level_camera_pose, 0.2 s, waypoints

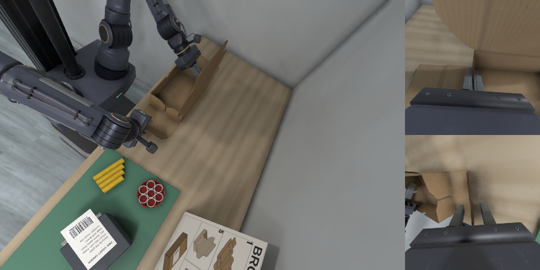R -50 633 308, 27 83 49, -40 56 -72, 38. L 148 630 572, 69 61 -38, -49 0 -87, 2. Base. Camera 1461, 22 88 42, 97 -24 0
R487658327527583549460556428038 L537657393569561462451500413002 B500500500

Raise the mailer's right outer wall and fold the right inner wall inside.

R488659327527583549460556428035 L537659394570560462453500412000
